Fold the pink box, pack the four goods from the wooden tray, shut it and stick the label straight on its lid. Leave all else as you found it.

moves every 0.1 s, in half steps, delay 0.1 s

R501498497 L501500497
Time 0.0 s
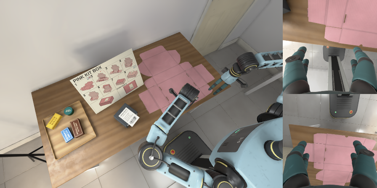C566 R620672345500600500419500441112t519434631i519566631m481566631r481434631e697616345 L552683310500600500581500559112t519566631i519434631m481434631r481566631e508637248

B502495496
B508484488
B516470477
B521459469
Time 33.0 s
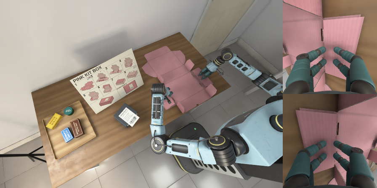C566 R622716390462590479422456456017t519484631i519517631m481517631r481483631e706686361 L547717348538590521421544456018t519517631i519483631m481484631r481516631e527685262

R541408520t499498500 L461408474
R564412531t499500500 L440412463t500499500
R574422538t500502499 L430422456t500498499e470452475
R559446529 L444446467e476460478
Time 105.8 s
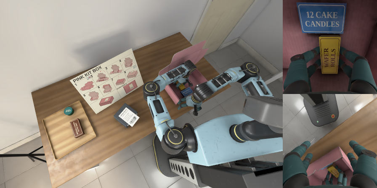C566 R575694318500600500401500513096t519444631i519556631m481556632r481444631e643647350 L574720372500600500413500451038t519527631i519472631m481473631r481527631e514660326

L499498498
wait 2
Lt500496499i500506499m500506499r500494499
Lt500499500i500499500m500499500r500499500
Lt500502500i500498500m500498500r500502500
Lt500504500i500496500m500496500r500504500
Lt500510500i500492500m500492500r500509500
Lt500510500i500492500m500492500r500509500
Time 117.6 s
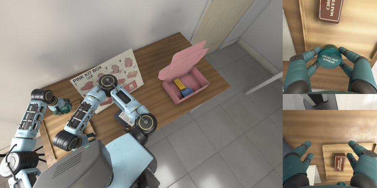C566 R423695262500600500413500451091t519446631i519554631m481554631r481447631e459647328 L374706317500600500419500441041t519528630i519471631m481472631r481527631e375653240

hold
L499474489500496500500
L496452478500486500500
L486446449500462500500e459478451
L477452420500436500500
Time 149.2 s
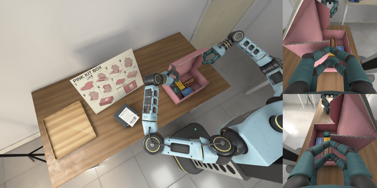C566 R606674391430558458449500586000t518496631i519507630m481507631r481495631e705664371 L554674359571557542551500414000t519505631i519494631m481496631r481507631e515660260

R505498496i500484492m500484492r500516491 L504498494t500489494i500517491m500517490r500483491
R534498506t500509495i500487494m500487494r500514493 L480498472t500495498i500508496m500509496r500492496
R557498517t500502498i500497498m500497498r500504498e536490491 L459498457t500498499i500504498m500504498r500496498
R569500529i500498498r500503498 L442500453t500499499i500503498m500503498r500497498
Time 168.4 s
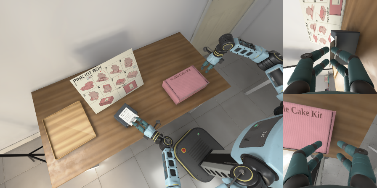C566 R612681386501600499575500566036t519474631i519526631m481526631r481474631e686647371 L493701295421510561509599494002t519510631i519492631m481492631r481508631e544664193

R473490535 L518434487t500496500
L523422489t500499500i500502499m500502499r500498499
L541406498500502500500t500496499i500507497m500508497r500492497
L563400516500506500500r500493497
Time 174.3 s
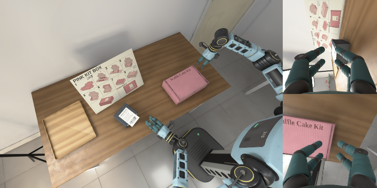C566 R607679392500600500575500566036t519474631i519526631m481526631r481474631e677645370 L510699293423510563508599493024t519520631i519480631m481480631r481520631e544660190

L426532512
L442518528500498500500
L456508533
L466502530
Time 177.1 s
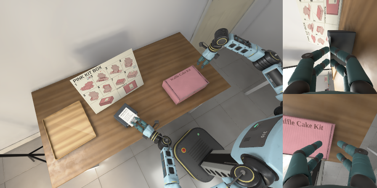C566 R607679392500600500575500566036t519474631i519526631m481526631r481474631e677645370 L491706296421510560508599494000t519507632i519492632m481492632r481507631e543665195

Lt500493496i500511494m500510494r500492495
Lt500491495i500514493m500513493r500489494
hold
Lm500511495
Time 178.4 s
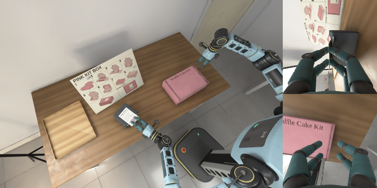C566 R607679392500600500575500566036t519474631i519526631m481526631r481474631e677645370 L490704297421510560508599494000t519505630i519493631m481494630r481506630e543665195

L492466506
R502500499 L490464507
L492460506
L494456505
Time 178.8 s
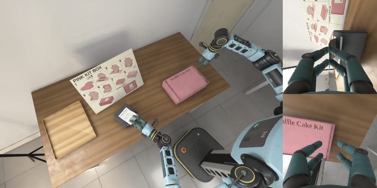C566 R607679392500600500575500566036t519474631i519526631m481526631r481474631e677645370 L489699298421510560508599494000t519505630i519493631m481494630r481506630e543663195

L495454504
L497454504
L499454503
L502456499
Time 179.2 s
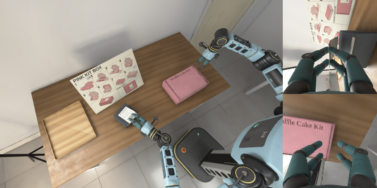C566 R607679392500600500575500566036t519474631i519526631m481526631r481474631e677645370 L488692299421510560508599494000t519505630i519493631m481494630r481506630e543661194

L504466498
hold
hold
hold
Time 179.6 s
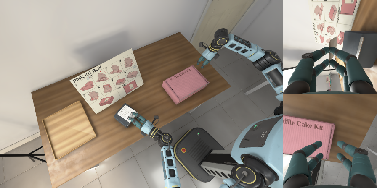C566 R607679392500600500575500566036t519474631i519526631m481526631r481474631e677645370 L488687299421510560508599494000t519505630i519493631m481494630r481506630e543658193

hold
L515482490
L532466484
L561450493500502500500
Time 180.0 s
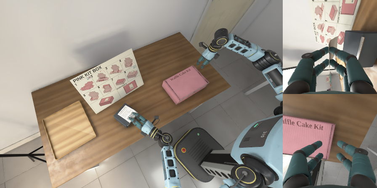C566 R607680392500600500575500566036t519474631i519526631m481526631r481474631e677645370 L489686298421510560508599494000t519505630i519493631m481494630r481506630e543658192

L588446511500506500500
L611452542500510500500e491504518
L626464568500512500500
L635472586499514498500
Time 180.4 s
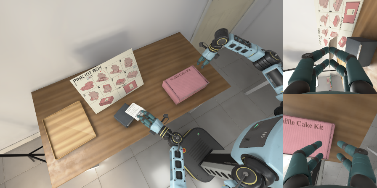C566 R607679392500600500575500566036t519474631i519526631m481526631r481474631e677645370 L503678301423511563508599493000t519505630i519493631m481494630r481506630e543655190

L638476593497516499500
L638476593497516499500
L640476592500516500500e487566620
L640476592499516498500e495562631
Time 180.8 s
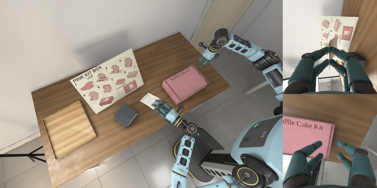C566 R607679392500600500575500566036t519474631i519526631m481526631r481474631e677645370 L525674316428512569508599491000t519505630i519493631m481494630r481506630e539664203

L639478595499516498500e505556642
L639482595497516499500t500494497i500513493m500512494r500491496e518552647
L639488595497516499500e529544648
L639498595499516498500e543538644
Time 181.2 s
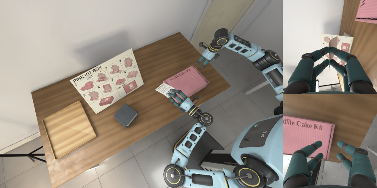C566 R607679392500600500575500566036t519474631i519526631m481526631r481474631e677645370 L548671332435513574508599490000t519505630i519493631m481494630r481506630e540674226

L639504595499516498500e556532638
L637516596499516498500e564526627
L634522593499516498500e571522614
L621530586499516498500e571518597
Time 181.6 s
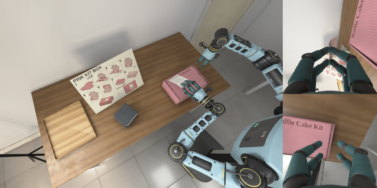C566 R607679392500600500575500566036t519474631i519526631m481526631r481474631e678645370 L570672348441514579508599488000t519505630i519494631m481494630r481506630e548680249

L607532575499514498500e566514577
L581528556499512498500e551508555
L558522541500510500500
L533514522
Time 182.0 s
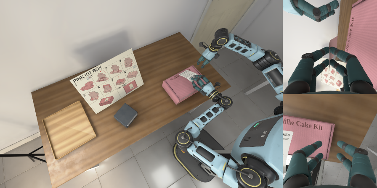C566 R607680392500600500575500566036t519474631i519526631m481526631r481474631e678645370 L587677360446515583508599487000t519505630i519494631m481494630r481506630e559682264

L516508510
hold
hold
hold
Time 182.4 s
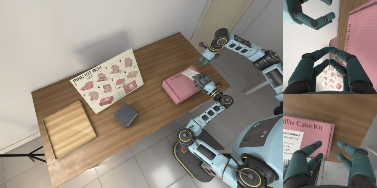C566 R607680392500600500575500566036t519474631i519526631m481526631r481474631e677645370 L590678362448515584507599487000t519505630i519494631m481494630r481506630e562683266

hold
hold
hold
L497498495
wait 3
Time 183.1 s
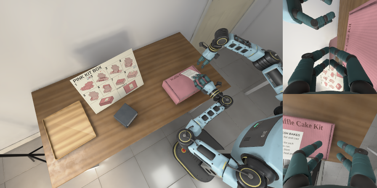C566 R607680392500600500575500566036t519474631i519526631m481526631r481474631e678645370 L590678362448515584507599487000t519505630i519494631m481494630r481506630e562683266

hold
R488508490 L503520496499500498500
R476520483 L505542496
R460532473 L505558496498500496500
R449540467 L503562496496500495500
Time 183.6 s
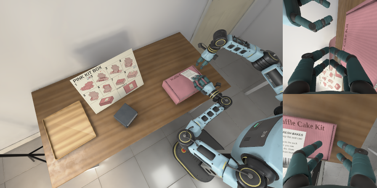C566 R605681391500600500575500566036t519474631i519526631m481526631r481474631e676645370 L591682362448516584508599487000t519505630i519494631m481494630r481506630e562684265

R440540458 L504554494480500487500e505510496
R435538454 L505542491465500479500e504502503
R434534447 L504532489452500470500e508494512
R434530446 L505526491443502465500e512490521
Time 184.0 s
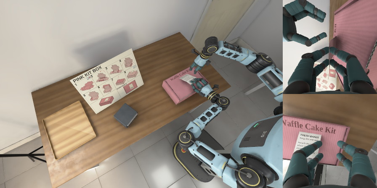C566 R595688385500600500575500566036t519474631i519526631m481526631r481474631e669648368 L591691361450530581516596475000t519505630i519494630m481494630r481506630e563687264

R439526447 L502522495442502464500
R446524453 L502518499446502466500
R460524464 L500512500458502474500
R474524475 L503506501471500481500
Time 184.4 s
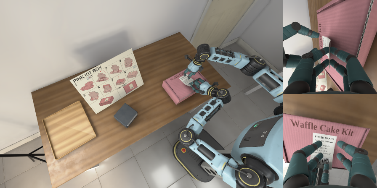C566 R585693377500600500575500566036t519474631i519526631m481526631r481474631e660650364 L591696361459562567532579447000t519505630i519494630m481494630r481506630e566685268

R486524485 L502502499483500488500
R494524492
R498524496
R501526497e496502500
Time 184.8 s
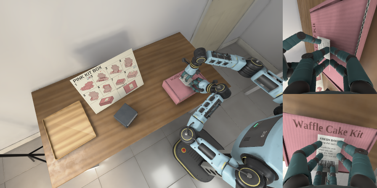C566 R582697375500600500575500566036t519474631i519526631m481526631r481474631e657651362 L591697361464571560537570439000t519506630i519494630m481494630r481506630e568684270

R501524497e497504499
R501522497
hold
R504514498r500499500 Li500511494
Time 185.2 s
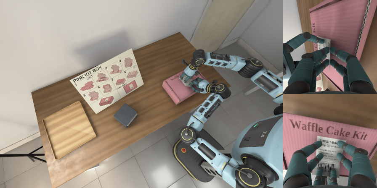C566 R582700375500600500575501566036t519474631i519526631m481526631r481475631e658652362 L591697361464571560537570439000t519506630i519494630m481494630r481506630e568684270

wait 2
Rr500499501
hold
Ri500501501 Lt500496499i500506498m500506498r500495498
L501492497t500499500i500500501m500499500r500499500
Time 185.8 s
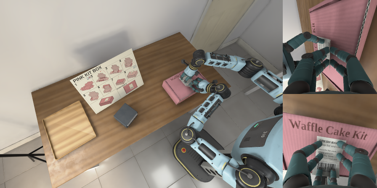C566 R582700375500600500575500566036t519474631i519525631m481526631r481474630e658652362 L591697361464571560537570439000t519506630i519494630m481494630r481506630e568684270

L501488497t500502500i500498500m500498500r500502500
Rr500499502 L501486497t500504500i500496500m500496500r500504500
Ri500502501 L503484496t500508499i500492499m500492500r500508499
Rm500501501 L505484496t500508499i500492500r500508499
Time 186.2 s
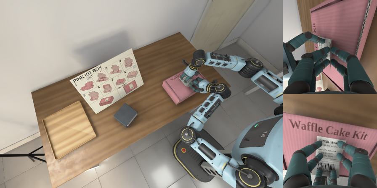C566 R582700375499600500575500566035t519474631i519525631m481526631r481474630e658652362 L591697361464571560537570439001t519510632i519492631m481492630r481510631e568684271

L506484490t500506498m500494500r500506498
L510482484
L515482477
Rm500501500 L519484471t500497499i500504499m500503499r500494498
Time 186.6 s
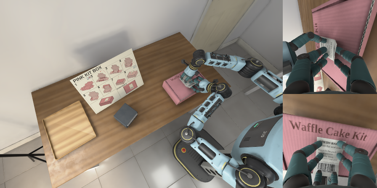C566 R582700374500600500575500566035t519474631i519525631m481526631r481474631e658652362 L591695360463571560537570440019t519520631i519485631m481485631r481520631e568683271

L524484462t500492498i500509497m500509497r500488496
L530482452t500489497i500513495m500513495r500482494
Rr500498501 L533480449r500486495
Rm500501500r500499500 L532478447t500495499m500507498r500492498e499502498
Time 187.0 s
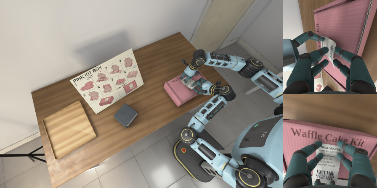C566 R582700375500600500575500566035t519474631i519525631m481526631r481474632e658652362 L595693355464571561537571440007t519514630i519491629m481491629r481513629e567684270

L528478453t500499500i500501501m500501501r500498500
Lt500500501i500497502m500499502r500499500
L510492484t500502501i500496503m500497502r500501501
Lt500501501
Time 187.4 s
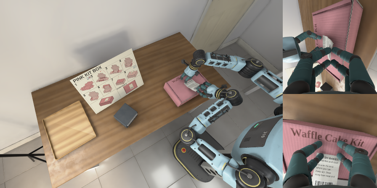C566 R582700375499600500575500566036t519474631i519525631m481526631r481475631e658652362 L599690348464571561537571440000t519511629i519495628m481495628r481510629e567685269

Rr500497501
Ri500503501 Li500498501m500498501r500501500
Lr500501500
Li500498501m500498501
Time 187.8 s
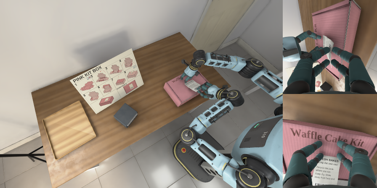C566 R582700375499600501575500566035t519474631i519525631m481526631r481474631e658652362 L599690347464571560537570440004t519513630i519492630m481492629r481511630e568685270

L501500502t500501501
hold
hold
Lt500503500i500493501m500493501r500505501
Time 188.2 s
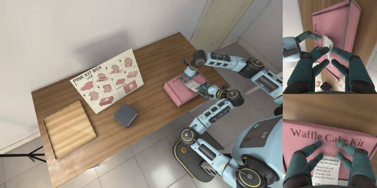C566 R582700375499600501575500566035t519474631i519525631m481526631r481474631e658652362 L600690348464571560537570440006t519513631i519491631m481491630r481511630e568685270

Ri500504502 Lr500506501
L498500501i500494500r500506501
Lr500504501
hold
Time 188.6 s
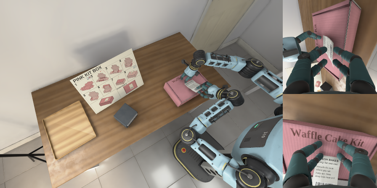C566 R582700375499600501575500566035t519474631i519525631m481526631r481474631e658652362 L600690348464571560537570440015t519516631i519485631m481485631r481516631e568685270

Rt500501500 L500500500
Rr500497500
hold
L499504503
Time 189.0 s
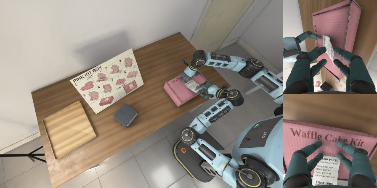C566 R582700375499600501575500566035t519474631i519525631m481526631r481474631e658652362 L599690348464571560537570440016t519516631i519484631m481484631r481518632e568685270

Ri500505501 L497508504r500499500
L496510506
L495512507
Ri500505502r500500501 L495512509r500499499
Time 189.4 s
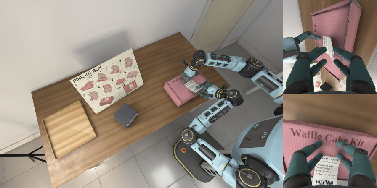C566 R582700374499600501575500566035t519474631i519526631m481526631r481472631e658652362 L599691348464571560537570440016t519516631i519484631m481484631r481517632e568685270

L495512507
L496510506r500499499
hold
Rr500501500
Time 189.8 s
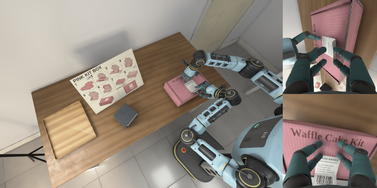C566 R582700374499600501575500566035t519474631i519526631m481526631r481473631e658652362 L598693349464571560537570440016t519516631i519484631m481484631r481516631e568685269

Rt500499500
hold
hold
Rr500502500 Lt500495500i500504500m500506499r500501500
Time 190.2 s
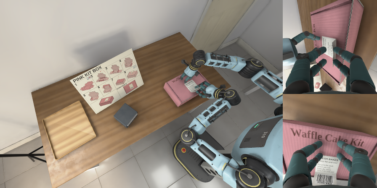C566 R582700374499600501575500566036t519474631i519526631m481526631r481473631e658652362 L598693350464571560537570440016t519516631i519484631m481484631r481516631e568685269

hold
Li500504500m500505500
Lt500495500i500504500m500504500
Lt500495500i500504500m500504500
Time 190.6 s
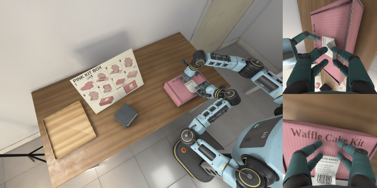C566 R582700374499600501575500566036t519474631i519526631m481526631r481473631e658652362 L598693350464571560537570440008t519512631i519487631m481489631r481516630e568685269

Rr500503499 Lt500495500i500504500m500505500r500501501
Ri500506501 Lt500500499i500504500m500505500
Lt500501500i500505500m500504500
Rr500501500 Lt500496499i500503499m500502499r500498500
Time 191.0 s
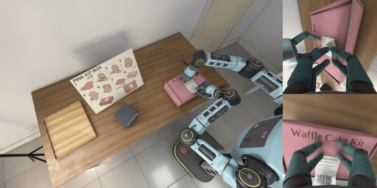C566 R582700374499600501575500566036t519474631i519526631m481526631r481475631e658652362 L598693350464571560537570440001t519509631i519491631m481494631r481516631e568685269

Rr500499500 Lt500492497i500507496m500506496r500493497
Lt500491496i500508495m500508495r500490496
Ri500506502 Lt500494497i500507496m500505497r500494497
Lr500495498
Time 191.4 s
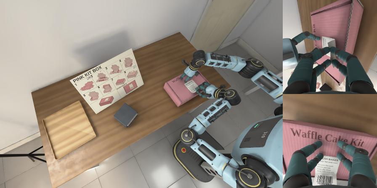C566 R582700374499600501575500566036t519474631i519526631m481526631r481475631e658652362 L598693350464571560537570440000t519507630i519493630m481497629r481513630e568685269

hold
hold
Li500505498
hold
